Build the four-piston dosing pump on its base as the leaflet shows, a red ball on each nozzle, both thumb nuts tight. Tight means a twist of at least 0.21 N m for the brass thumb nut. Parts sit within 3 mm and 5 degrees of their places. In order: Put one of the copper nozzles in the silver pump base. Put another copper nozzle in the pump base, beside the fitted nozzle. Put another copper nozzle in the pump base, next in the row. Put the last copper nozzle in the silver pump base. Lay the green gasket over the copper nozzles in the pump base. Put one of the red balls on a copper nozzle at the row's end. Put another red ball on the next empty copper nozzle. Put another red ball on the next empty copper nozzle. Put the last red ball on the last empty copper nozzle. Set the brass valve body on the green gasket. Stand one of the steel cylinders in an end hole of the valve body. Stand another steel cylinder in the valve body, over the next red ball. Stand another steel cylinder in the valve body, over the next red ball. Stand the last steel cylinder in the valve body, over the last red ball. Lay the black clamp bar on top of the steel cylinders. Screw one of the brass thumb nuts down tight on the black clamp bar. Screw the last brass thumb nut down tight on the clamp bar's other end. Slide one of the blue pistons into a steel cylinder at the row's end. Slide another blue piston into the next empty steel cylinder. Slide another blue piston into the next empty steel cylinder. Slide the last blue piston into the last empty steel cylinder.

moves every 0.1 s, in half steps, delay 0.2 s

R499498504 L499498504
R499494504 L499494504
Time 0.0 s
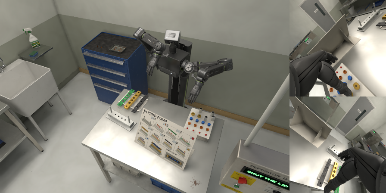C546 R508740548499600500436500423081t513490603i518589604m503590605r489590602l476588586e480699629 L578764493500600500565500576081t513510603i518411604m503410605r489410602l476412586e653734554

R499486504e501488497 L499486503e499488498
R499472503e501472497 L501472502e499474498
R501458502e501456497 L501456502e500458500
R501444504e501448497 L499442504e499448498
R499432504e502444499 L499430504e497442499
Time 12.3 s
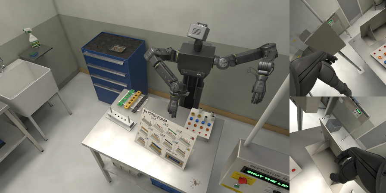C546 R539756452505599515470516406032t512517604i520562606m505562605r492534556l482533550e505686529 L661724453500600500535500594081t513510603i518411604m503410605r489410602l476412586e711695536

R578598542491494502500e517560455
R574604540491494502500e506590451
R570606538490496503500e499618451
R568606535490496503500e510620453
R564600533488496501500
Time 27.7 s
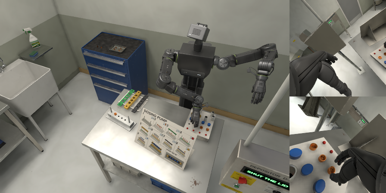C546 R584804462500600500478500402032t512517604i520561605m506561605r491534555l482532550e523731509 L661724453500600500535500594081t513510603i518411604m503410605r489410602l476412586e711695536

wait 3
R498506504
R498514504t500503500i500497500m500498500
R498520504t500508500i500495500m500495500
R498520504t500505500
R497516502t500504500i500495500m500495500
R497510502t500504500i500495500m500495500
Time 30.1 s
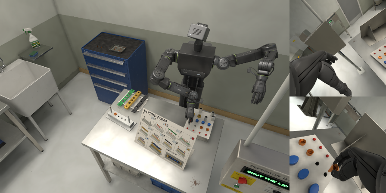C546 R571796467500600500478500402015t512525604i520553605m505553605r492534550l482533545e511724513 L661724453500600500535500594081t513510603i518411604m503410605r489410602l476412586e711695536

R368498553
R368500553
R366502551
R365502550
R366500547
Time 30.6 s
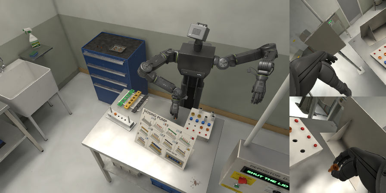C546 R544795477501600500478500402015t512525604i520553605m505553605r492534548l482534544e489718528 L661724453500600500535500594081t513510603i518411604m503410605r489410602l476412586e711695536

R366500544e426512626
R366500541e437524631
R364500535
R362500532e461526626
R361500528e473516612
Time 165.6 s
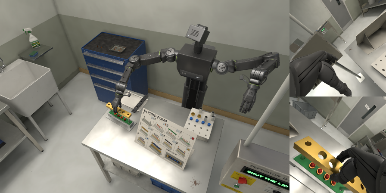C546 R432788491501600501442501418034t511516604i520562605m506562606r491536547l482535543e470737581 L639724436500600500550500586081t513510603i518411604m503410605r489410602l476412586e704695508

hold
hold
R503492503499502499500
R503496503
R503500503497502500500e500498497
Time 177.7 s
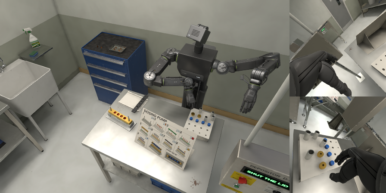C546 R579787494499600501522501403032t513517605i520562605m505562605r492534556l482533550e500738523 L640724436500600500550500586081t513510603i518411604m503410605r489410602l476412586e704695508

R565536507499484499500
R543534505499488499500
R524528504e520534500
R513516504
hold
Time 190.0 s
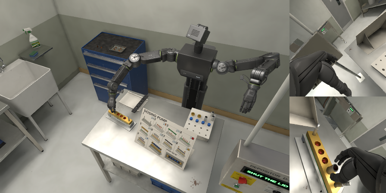C546 R422796500497600500487500401031t512517604i520561605m505561605r492534555l482533549e469730577 L640724436500600500550500586081t513510603i518411604m503410605r489410602l476412586e704695508

R620490485500490497500
R635494483500488497500e502472530
R645496481500488497500 Le497496500
R648496481500488497500
R650498482500488497500e500490503
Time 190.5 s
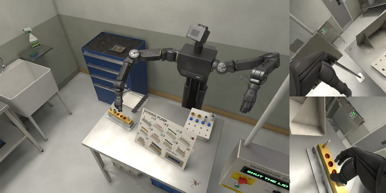C546 R440792497497600500492500400031t512517604i520561605m505561605r492534555l482533550e469724585 L640724436500600500550500586081t513510603i518411604m503410605r489410602l476412586e704695508

R648498481500488497500e500498497
R647498483501488499500
R647496483501488499500
R647496480500488497500
R647496480500488497500
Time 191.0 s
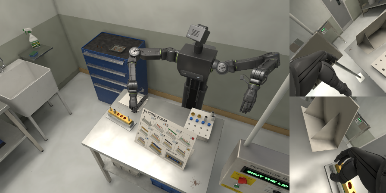C546 R470791493497600500500500400031t512517604i520561605m505561605r492534555l482533550e469721586 L640724436500600500550500586081t513510603i518411604m503410605r489410602l476412586e704695508

R645498481499488499500
R645498481499488499500e506498433
R645496481499488499500
R645496481500488497500
R647496482500488497500
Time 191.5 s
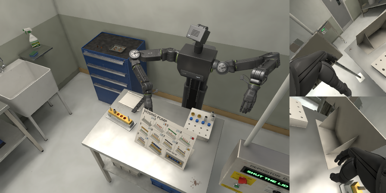C546 R500791488498600500509500400031t512517604i520561605m505561605r492534555l482533550e469721576 L640724436500600500550500586081t513510603i518411604m503410605r489410602l476412586e704695508

R647496482500488497500
R645498481500488500500e537510392
R644498483500488500500e547512387
R645496481499488499500e555514387
R645496484499488499500e567514390
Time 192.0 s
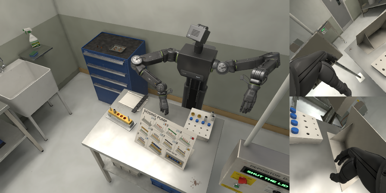C546 R530790484498600501517501401031t512517604i520561605m505561605r492534555l482533550e474723556 L640724436500600500550500586081t513510603i518411604m503410605r489410602l476412586e704695508

R644496483499488499500e575514392
R644496483499488499500e585514396
R644496483500488497500e594514402
R644496483500488497500e601512409
R644496483499488499500
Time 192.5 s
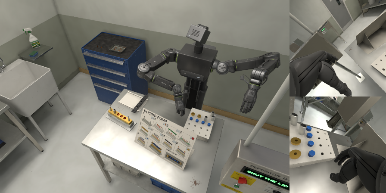C546 R557790480498600500524501403031t512517604i520561605m505561605r492534555l482533550e488726533 L640724436500600500550500586081t513510603i518411604m503410605r489410602l476412586e704695508

R644496483499488499500
R638496486499490499500
R627500486499490499500e604544452
R604510489499490499500e584562470
R579520493e561572486
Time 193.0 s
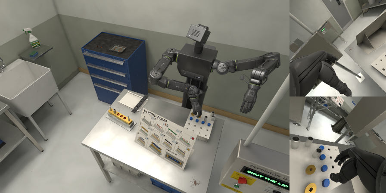C546 R590789475499600501533501406031t512517604i520561605m505561605r492534555l482533550e510729516 L640724436500600500550500586081t513510603i518411604m503410605r489410602l476412586e704695508

R548524496499494499500e540564496
R528524499e523552502
R513516501499498499500
hold
hold
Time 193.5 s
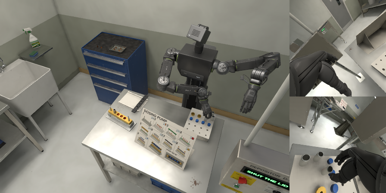C546 R606793473499600501538501407031t512517604i520561605m505561605r492534555l482533550e523740512 L640724436500600500550500586081t513510603i518411604m503410605r489410602l476412586e704695508

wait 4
R497500503
hold
R497500503
hold
hold
hold
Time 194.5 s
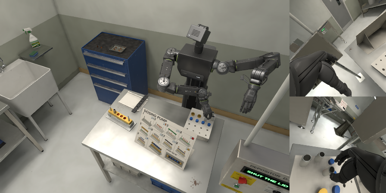C546 R606794473500600500538500407031t512517604i520561605m505561605r492534555l482533550e523742512 L640724436500600500550500586081t513510603i518411604m503410605r489410602l476412586e704695508

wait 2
R500510506e500522506
R500522506t501502500i499498500m500497500e499544513
R500528506t501508500i499492500m500492500e502552516
R500526506t501502500i500498500m500499500e503546514
R499518504t500506499i500498500m500498499r500500499l500500499e503536511
R499512504t500502500i500498500m500497500r500500501l501500500e502528510
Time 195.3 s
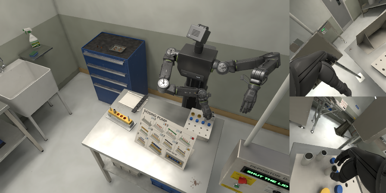C546 R606797473500600500538500407027t513519604i520559605m505558605r492534555l482533550e523748514 L640724436500600500550500586081t513510603i518411604m503410605r489410602l476412586e704695508

Rt500503500i500496500e502518507
Rt500502500i500496500r500500501l500500501
Rt500499500i500495500m500496500
Rt500503499i500499499m500499499r500500499
Rt501509498i499497499m500496498r500500498l500500498
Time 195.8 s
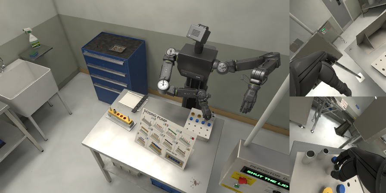C546 R606800473500600500538500407018t513523604i520554605m505554605r492534556l482533550e524753516 L640724436500600500550500586081t513510603i518411604m503410605r489410602l476412586e704695508

R499498501t501516495i499496498m500495497r500500497l501500498
R499490501t501514496i499495499
R497480503t501513496i499493498m500494498r500500498l501500498
R490466504r500500498
R478456506r500500498l500500498
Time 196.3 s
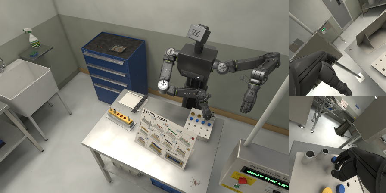C546 R606799473500600500538500407015t513526604i520554605m505553605r492534553l482533548e524753516 L640724436500600500550500586081t513510603i518411604m503410605r489410602l476412586e704695508

R449458510500502500500r500500498l500500498
R420466512500504500500
R389480515500506500500r500500498l500500498
R370488517500508500500e391482553
R360494519500510500500
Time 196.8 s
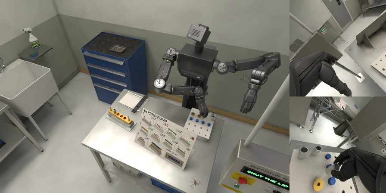C546 R597792474500600500536500407015t513526604i520554605m505553605r492534551l482533546e517750517 L640724436500600500550500586081t513510603i518411604m503410605r489410602l476412586e704695508

R359496520500510500500r500501498l500501499
R359496520501510499500
R359496520501508501500
R359496520501508501500e413476594
R359496520500508500500t500512497r500501499l500501499e420470598
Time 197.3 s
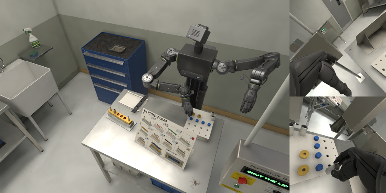C546 R569791478501600500530499405015t513526604i520554605m505553605r492534548l482534544e495747531 L640724436500600500550500586081t513510603i518411604m503410605r489410602l476412586e704695508

R360496519500510500500
R360496519500510500500
R360496519500510500500
R360496519500508500500
R359496520500508500500
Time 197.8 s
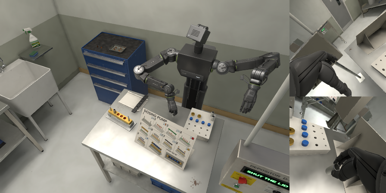C546 R540790481500600500524500403015t513526604i520553605m505553605r492535547l482535543e478742551 L640724436500600500550500586081t513510603i518411604m503410605r489410602l476412586e704695508

R359496520500508500500e474468585
R359496520500510500500
R360496519501510501500
R360494519500510500500
R360496519500510500500
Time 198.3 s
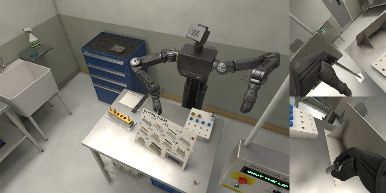C546 R511790484501600500519500402015t513526604i520553605m505553605r492535547l482535543e471737571 L640724436500600500550500586081t513510603i518411604m503410605r489410602l476412586e704695508

R360496519499510501500
R360496519499510501500
R360496519499508501500
R360494519500508500500
R362496520501508501500
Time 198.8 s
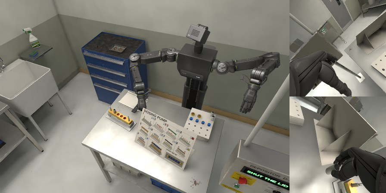C546 R482789488501600500512500401015t513526604i520553605m505553605r492535547l482535543e469734583 L640724436500600500550500586081t513510603i518411604m503410605r489410602l476412586e704695508

R363496519500510503500e500498500
R362494517499510501500e500498489
R362494517499510501500e499498477
R367496517499508501500
R379500517500508503500
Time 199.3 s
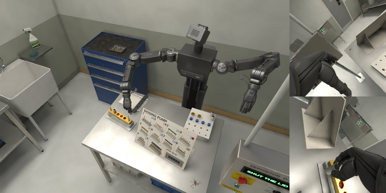C546 R453789491501600500506500400015t513526604i520553605m505553605r492535547l482535543e469734585 L640724436500600500550500586081t513510603i518411604m503410605r489410602l476412586e704695508

R403510515500508503500
R428520512
R454524508
R473522505
R487516502500502500500
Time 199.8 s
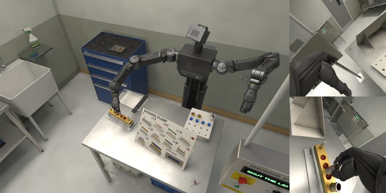C546 R431791494501600500501500400015t513526604i520553605m505553605r492535547l482535543e470735578 L640724436500600500550500586081t513510603i518411604m503410605r489410602l476412586e704695508

hold
hold
Rt502513496r499501500
hold
hold
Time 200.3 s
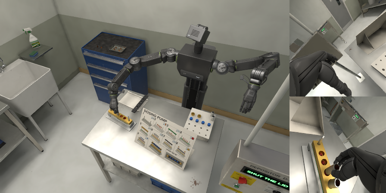C546 R428793494501600500500500400015t513526604i520553605m505553605r492535547l482535543e470737575 L640724436500600500550500586081t513510603i518411604m503410605r489410602l476412586e704695508

hold
hold
R504496501
hold
hold
hold
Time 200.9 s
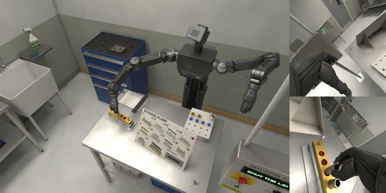C546 R429793494501600500500500400015t513526604i520553605m505553605r491536547l482535543e470737575 L640724436500600500550500586081t513510603i518411604m503410605r489410602l476412586e704695508

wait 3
R502498504501500501500
R500500506
R500502506
R502504504500500503500
R500506503
R501506501
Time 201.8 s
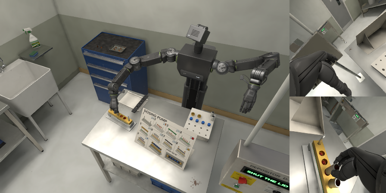C546 R429794494500600501500501400015t513526604i520553605m505553605r491536547l482535543e470737575 L640724436500600500550500586081t513510603i518411604m503410605r489410602l476412586e704695508

R501508501500500500500
R501510501
R501508501
hold
hold
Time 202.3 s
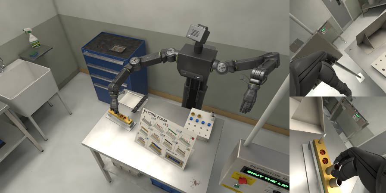C546 R428795494499600501500501400015t513526604i520553605m505553605r491536547l482535543e470738575 L640724436500600500550500586081t513510603i518411604m503410605r489410602l476412586e704695508

hold
R503502503
R503508503
R500510503t500513496
R500508503t500510497i499495499m500495498
Rt500503499i500498499m500498499
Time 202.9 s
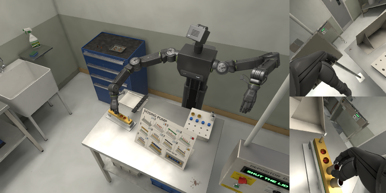C546 R429797494499600501500501400015t513526604i520553605m505553605r491536547l482535543e470739575 L640724436500600500550500586081t513510603i518411604m503410605r489410602l476412586e704695508

Rt500499500i500501500m500501500
R503500503t500499500
Rt500498500i500502500m500502500
Rt500498500i500503500m500503500
Rt500494500i500506500m500507500r500499501l500500501
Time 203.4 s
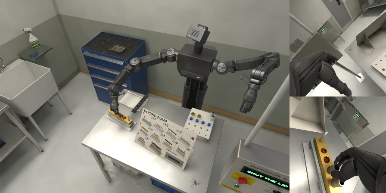C546 R428798494499600501500501400018t513524604i520555605m505554605r491536547l482535543e471739575 L640724436500600500550500586081t513510603i518411604m503410605r489410602l476412586e704695508

Rr500500503l500500502
Rr500498505l501498504
R501498501i500502500r500499503l500499503
Rr501498504l501498503
Rl501499503
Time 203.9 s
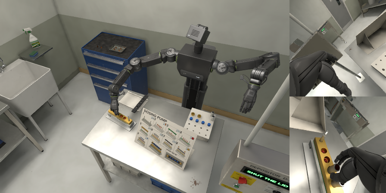C546 R429798494499600501500501400030t513518604i520561605m505561605r491535550l481535545e471739575 L640724436500600500550500586081t513510603i518411604m503410605r489410602l476412586e704695508

Rr500499503
hold
Rl500500501
R501490501r500501501
R503480503
R511468503
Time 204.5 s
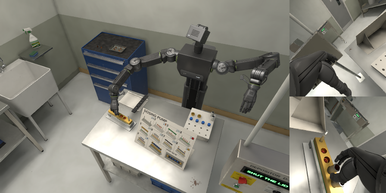C546 R429798494499600501500501400031t513517604i520562605m505561605r492533555l482533549e471739575 L640724436500600500550500586081t513510603i518411604m503410605r489410602l476412586e704695508

R527462501500496500500
R558468497500492500500
R589480497500488500500e495482540
R617490496500484500500e495480543
R634494496500482497500
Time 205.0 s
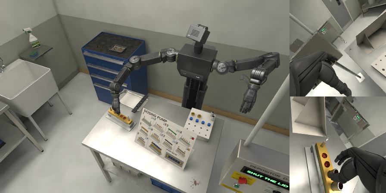C546 R434792494499600501502501400031t513517604i520562605m505561605r492534555l482533550e470737578 L640724436500600500550500586081t513510603i518411604m503410605r489410602l476412586e704695508

R644496497500480497500
R646498495500480497500
R647498494500480497500
R646498495500480497500
R646498495500480497500
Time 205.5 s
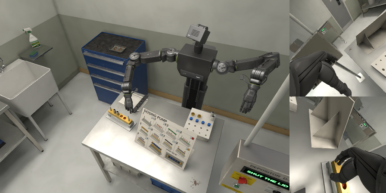C546 R461791492498600501515501401031t513517604i520562605m505561605r492534555l482533550e469734586 L640724436500600500550500586081t513510603i518411604m503410605r489410602l476412586e704695508

R646498495500480497500
R646496495501480499500e499500475
R646496495500480500500e501500462
R644496494500480500500
R644498494499480499500
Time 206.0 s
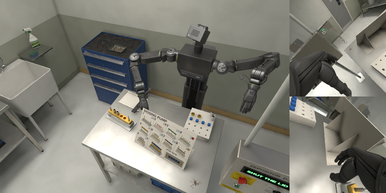C546 R491791491499600501528501404031t513517604i520562605m505561605r492534555l482533550e469734585 L640724436500600500550500586081t513510603i518411604m503410605r489410602l476412586e704695508

R644498494500482497500
R643498495500482497500
R643496495501480499500
R644496497500480500500
R643496495499480499500e529518406
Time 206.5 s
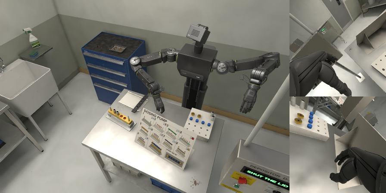C546 R521791489499600501541501409031t513517604i520562605m505561605r492534555l482533550e470736574 L640724436500600500550500586081t513510603i518411604m503410605r489410602l476412586e704695508

R643496495499482499500
R643496495499480499500
R641496497499480499500
R643496498499480499500
R643496498499482499500
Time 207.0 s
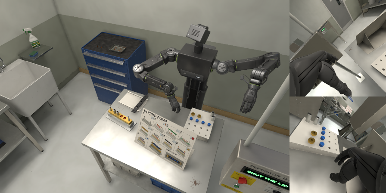C546 R550790488499600501553501415031t513517604i520562605m505561605r492534555l482533550e477741554 L640724436500600500550500586081t513510603i518411604m503410605r489410602l476412586e704695508

R643496495499482499500e585516396
R643496495500482500500
R641496497500480500500
R641496497499480499500
R641496497499480499500
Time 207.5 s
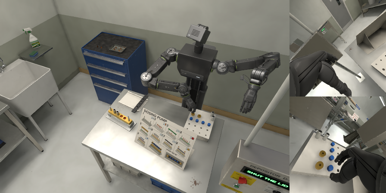C546 R580790486499600501564501423031t513517604i520562605m505561605r492534555l482533550e492745532 L640724436500600500550500586081t513510603i518411604m503410605r489410602l476412586e704695508

R641496497499480499500
R636498497499482499500
R624502497499484499500e611526462
R602510498499486499500e593534478
R576520498499488499500
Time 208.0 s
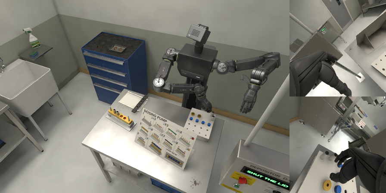C546 R609790485499600501574501433031t513517604i520562605m505562605r492534555l482533550e516747517 L640724436500600500550500586081t513510603i518411604m503410605r489410602l476412586e704695508

R550522500497490497500
R528522502e528528505
Re516524507
hold
R501502501
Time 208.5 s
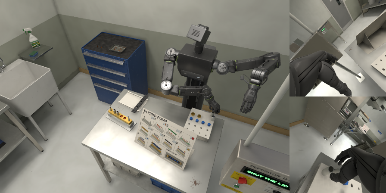C546 R622793484499600500579500439031t513517604i520562605m505562605r492534555l482533550e530753514 L640724436500600500550500586081t513510603i518411604m503410605r489410602l476412586e704695508

hold
R500500503
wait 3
R496500504
hold
hold
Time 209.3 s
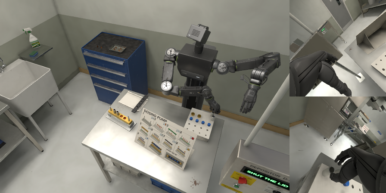C546 R623794484500600500579500439031t513517604i520562605m505562605r492534555l482533550e531755515 L640724436500600500550500586081t513510603i518411604m503410605r489410602l476412586e704695508

hold
R499498504
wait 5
R500512503501500499500
R500522503t500502500i500498500m500497500e506522508
R500528503t500508500i500492500m500492500e506526511
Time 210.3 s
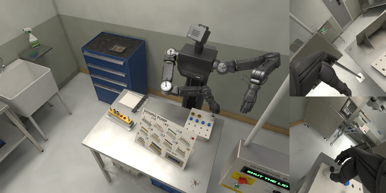C546 R622794484500600500579500439031t513517604i520562605m505562605r492534555l482533550e530755515 L640724436500600500550500586081t513510603i518411604m503410605r489410602l476412586e704695508

R500524503t500504500i500495500m500496500e504522510
R499518504t500505499i500498499m500498499r500500499e506520508
Rt501511497i499496499m500496498r500500497l500500498e506520508
R499506504t501515496i499494499m500493498l501500498
R500502503500498500500i499494499
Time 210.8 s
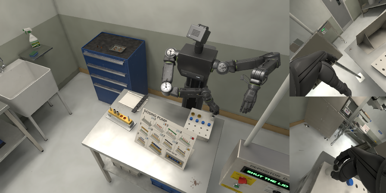C546 R622799484500600500579500439020t513523604i520556605m505556605r492534555l482533550e531759516 L640724436500600500550500586081t513510603i518411604m503410605r489410602l476412586e704695508

Rt501510497r500500498l501501498
Rt501511497i499493498m500494498r500500498l500500498
R499500501r500500498
R499498501r500500498l500500498
R499492501
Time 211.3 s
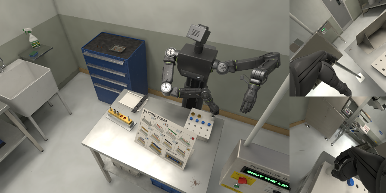C546 R623799484500600501580500439015t513527603i520555605m505554604r492534552l483533547e531761517 L640724436500600500550500586081t513510603i518411604m503410605r489410602l476412586e704695508

R497482503r500500498l500501498
R492466503500502500500
R477456503500504500500
R451458505500506500500r500501499l500501499
R421468505500510500500e430476510
